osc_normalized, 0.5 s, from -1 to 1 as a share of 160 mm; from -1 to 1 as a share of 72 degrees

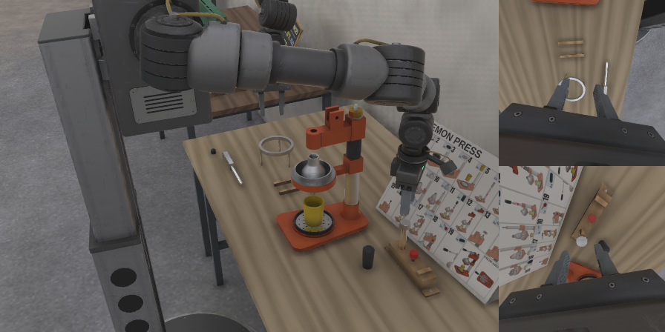R 580 -164 181, 0 -1 -100, -64 -77 0, 45. L 362 267 260, 0 0 -100, -98 19 0, 44. Base. Camera 24 -1080 973, 16 82 -54, 97 -23 -6

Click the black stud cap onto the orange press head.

[0.000, 0.000, 0.000, 0.000, 0.000, 0.000, 0.18, -0.336, 0.526, -0.386, 0.005, -0.002, 0.256, 0.20, 0.000, 0.000, 0.000]
